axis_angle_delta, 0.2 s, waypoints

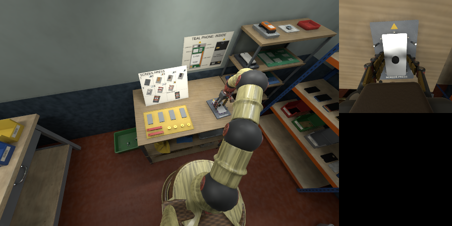R 658 -343 46, 0 0 -100, 20 -98 0, 69. Base. Camera 50 178 967, 53 -6 -85, -11 -99 0

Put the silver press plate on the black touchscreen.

position: 0.0 0.0 -0.1; gripper: 8.3
base: 0.0 0.0 0.0
